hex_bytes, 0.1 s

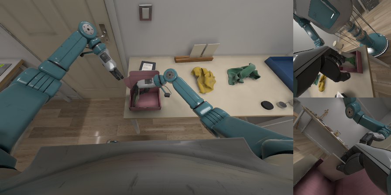R -54 507 326, -44 90 -1, -90 -44 -2, 0, tips 15 38 124, 20 52 125, 4 53 125. L -168 418 391, 19 97 15, -63 0 78, 38, tips 15 -20 124, 21 -73 125, 4 -74 125. Base. Camera 627, 0 86 50, 100 0 0

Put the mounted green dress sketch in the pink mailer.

7F37DD7EE800800800FFF7F376684080D86683380083381A7F97F880F8008008009B5800800800800800800800800800800800800
